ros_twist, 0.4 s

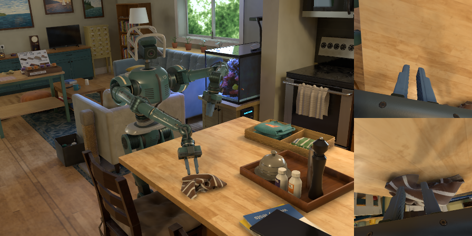R 748 -231 41, 61 -30 -73, 43 90 -1, 30. L 502 93 194, -6 -20 -98, 100 3 -7, 15. Base. Camera 1922 -1151 843, -77 55 -33, 60 80 -5

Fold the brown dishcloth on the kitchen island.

right_twist: {linear: {x: 0.030, y: -0.014, z: -0.033}, angular: {x: -0.05, y: 0.01, z: 0.13}}
right_gripper: {position: 0.030}
left_twist: {linear: {x: 0.000, y: 0.000, z: 0.000}, angular: {x: 0.00, y: 0.00, z: 0.00}}
left_gripper: {position: 0.015}
cmd_vel: {linear: {x: 0.000, y: 0.000}, angular: {z: 0.000}}
